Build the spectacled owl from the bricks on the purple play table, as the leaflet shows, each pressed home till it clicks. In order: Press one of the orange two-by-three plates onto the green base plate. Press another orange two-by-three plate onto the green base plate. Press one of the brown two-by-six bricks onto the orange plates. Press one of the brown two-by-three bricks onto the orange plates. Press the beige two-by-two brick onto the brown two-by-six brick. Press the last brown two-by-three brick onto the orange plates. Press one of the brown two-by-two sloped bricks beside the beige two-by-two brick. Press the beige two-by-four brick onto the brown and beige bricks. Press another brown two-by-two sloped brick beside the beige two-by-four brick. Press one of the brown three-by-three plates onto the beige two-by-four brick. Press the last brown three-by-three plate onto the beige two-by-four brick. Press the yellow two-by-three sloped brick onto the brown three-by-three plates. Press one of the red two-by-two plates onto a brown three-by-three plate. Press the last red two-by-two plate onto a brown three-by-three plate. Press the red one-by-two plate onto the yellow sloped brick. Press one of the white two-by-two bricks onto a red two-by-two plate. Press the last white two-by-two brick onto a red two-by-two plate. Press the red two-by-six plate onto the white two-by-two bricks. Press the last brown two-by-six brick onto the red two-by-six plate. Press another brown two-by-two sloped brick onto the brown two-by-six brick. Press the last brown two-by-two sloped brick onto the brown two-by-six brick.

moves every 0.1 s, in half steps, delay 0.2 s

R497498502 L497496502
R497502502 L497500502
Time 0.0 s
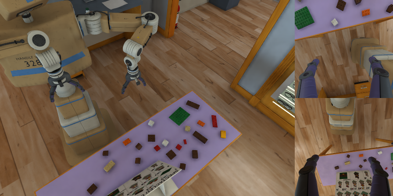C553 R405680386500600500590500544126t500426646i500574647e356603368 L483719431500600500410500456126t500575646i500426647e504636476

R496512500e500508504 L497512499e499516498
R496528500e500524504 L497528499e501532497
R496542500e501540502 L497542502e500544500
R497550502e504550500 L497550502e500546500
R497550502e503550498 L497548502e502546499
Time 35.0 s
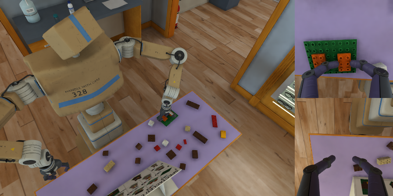C553 R392749311500600500580500560043t500470646i500530647e345652307 L534781414500600500428500431025t500522631i500481631e545673452

L499520503
L499522503
L499524503t500481489i500530481
hold
hold
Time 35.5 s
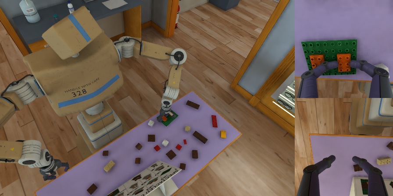C553 R391749311500600500580500560043t500470646i500530647e345652307 L534782414500600500428500431025t500521629i500480630e545674452

hold
L500512504t500490496i500517493
L500504504t500499500i500501500
L499500503t500502500i500498500
L499496503t500501499i500499500
Lt500503500i500497501
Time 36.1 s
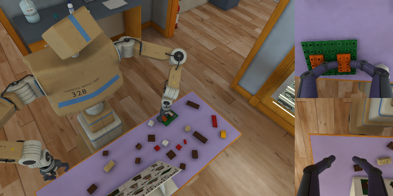C553 R392749311500600500580500560043t500470646i500530647e346652307 L534782414500600500428500431026t500522629i500480630e545674452

Lt500505500i500495500
Lt500507501i500493501
Li500493501
Lt500503501
hold
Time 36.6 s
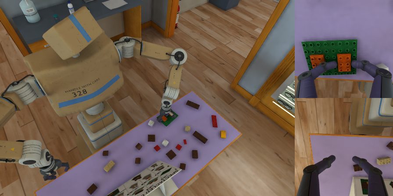C553 R392749311500600500580500560043t500470646i500530647e345652307 L534782414500600500428500431035t500527629i500475630e545674452

Li500497501
hold
Li500497501
hold
L499496503
L499492503
L498478501i500499501
L500464500i500501500
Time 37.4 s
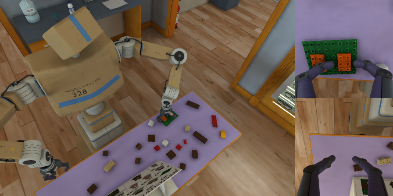C553 R392749311500600500580500560043t500470646i500530647e345652307 L534782414500600500428500431044t500530630i500469631e545674452

L500454500
L498456501
L498468501
L498482501i500501500
hold
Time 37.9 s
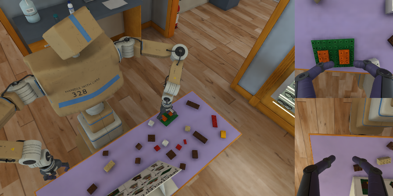C553 R392749311500600500580500560043t500470646i500530647e345652307 L534773414500600500428500431043t500530630i500470631e546669455

hold
hold
Lt500502502i500498502
Lt500510510i500489510
Lt500523516i500473516
Lt500538514i500467514
